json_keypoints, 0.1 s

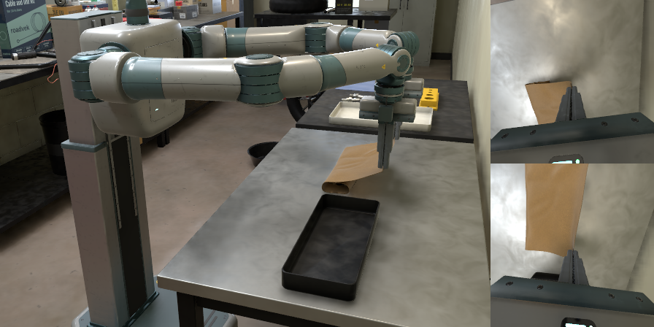R 745 7 93, 1 1 -100, 100 0 1, 2. L 744 243 92, 1 0 -100, 100 0 1, 2. Base. Camera 884 -1241 584, -36 86 -37, 93 38 -2
{"right": {"points": [743.9, 6.0, 212.7, 733.7, 7.0, 92.6, 755.3, 7.0, 92.8]}, "left": {"points": [743.3, 243.2, 212.0, 754.9, 242.7, 92.1, 733.2, 242.7, 92.0]}, "base": [0.0, 0.0, 0.000]}

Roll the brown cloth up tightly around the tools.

{"right": {"points": [753.6, 7.0, 173.9, 749.2, 7.3, 53.6, 769.2, 7.2, 54.5]}, "left": {"points": [753.0, 243.8, 173.1, 768.5, 243.7, 53.7, 748.2, 243.6, 52.8]}}
